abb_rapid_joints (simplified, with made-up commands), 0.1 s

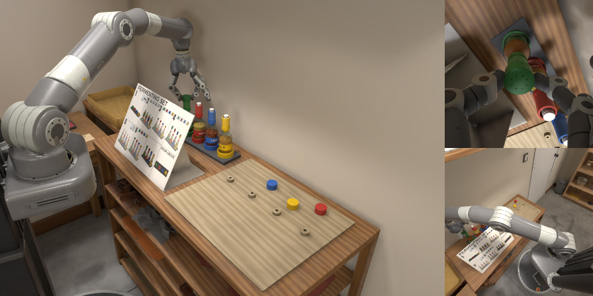R joints -45 59 -8 48 -20 85 34, 620 493 206, 4 -1 -100, 95 -32 4, 29, tips 0 -27 175, 30 95 177, 0 25 177, -30 95 176. Torso joints 810. Base. Camera 140 -897 796, 37 78 -50, 91 -42 1
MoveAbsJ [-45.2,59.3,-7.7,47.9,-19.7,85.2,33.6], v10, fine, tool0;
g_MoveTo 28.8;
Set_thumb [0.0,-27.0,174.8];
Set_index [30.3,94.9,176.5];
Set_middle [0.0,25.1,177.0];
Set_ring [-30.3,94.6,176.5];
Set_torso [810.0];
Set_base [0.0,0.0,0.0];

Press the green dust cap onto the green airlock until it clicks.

MoveAbsJ [-45.1,59.7,-7.6,47.2,-20.0,86.1,32.7], v30, fine, tool0;
g_MoveTo 15.0;
Set_thumb [0.0,-22.0,173.3];
Set_index [30.3,94.8,176.6];
Set_middle [0.0,16.6,175.0];
Set_ring [-30.3,94.2,175.8];
